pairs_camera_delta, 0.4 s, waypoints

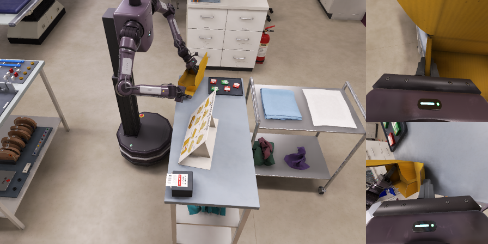R 9 -189 1965, 30 2 95, -21 98 5, 0. L 123 -388 2190, 59 72 38, -36 65 -67, 9. Base. Camera 2181, 1 -68 -73

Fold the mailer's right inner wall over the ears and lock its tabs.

R: position x=+16 y=-56 z=+9 rotation rx=-3.4 ry=+6.9 rz=-6.4 | L: position x=-3 y=+7 z=-3 rotation rx=+2.3 ry=+1.5 rz=-0.5 grip=-9 | base forward=+0 left=+0 turn_left=+0.0
